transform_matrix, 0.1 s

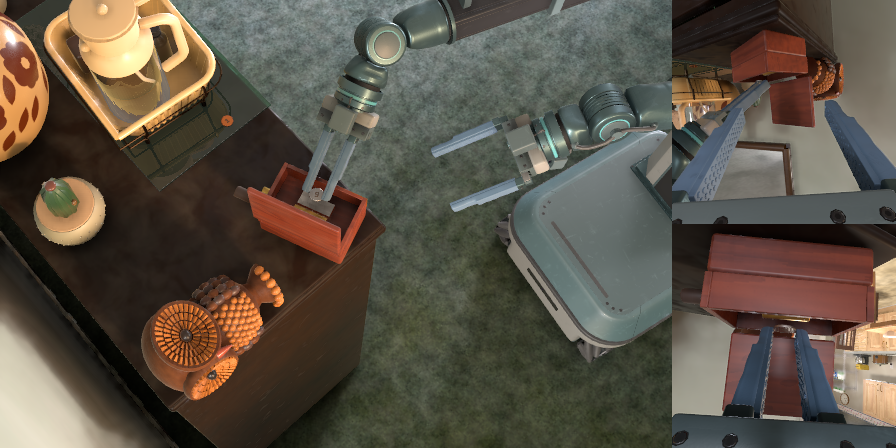R 879 -173 87, 71 44 -55, -53 85 -1, 21. L 712 -72 132, 90 -25 -36, 27 96 0, 80. Camera 1126 283 1323, -18 -30 -94, -86 52 0
right matrix: -0.460 -0.532 0.711 0.879 -0.294 0.847 0.443 -0.173 -0.838 -0.006 -0.546 0.087; gripper: 0.021
left matrix: -0.346 0.266 0.900 0.712 0.097 0.964 -0.248 -0.072 -0.933 0.002 -0.360 0.132; gripper: 0.080

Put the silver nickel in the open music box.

right matrix: -0.483 -0.532 0.696 0.880 -0.311 0.847 0.431 -0.170 -0.819 -0.008 -0.574 0.080; gripper: 0.019
left matrix: -0.346 0.267 0.900 0.712 0.097 0.964 -0.248 -0.072 -0.933 0.002 -0.359 0.132
